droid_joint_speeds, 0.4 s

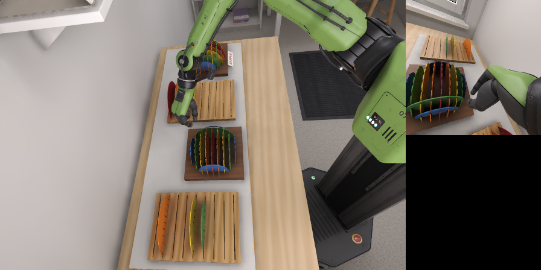R joints -46 123 94 23 105, 486 -375 124, -11 10 -99, 86 51 -5, 5, tips 15 33 125, 15 61 125, 7 44 74, -10 40 66. Torso joints 723. Base. Camera 541 155 843, -8 -53 -84, -92 37 -15

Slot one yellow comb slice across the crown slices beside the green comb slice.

[-0.13, 0.25, 0.02, -0.89, 1.14, 0.95, 0.000, 0.000, 0.000, 0.000, 0.000, 0.000, 0.000, 0.000, 0.000, 0.000, 0.000, 0.000, 0.000, 0.000, 0.000, 0.000]
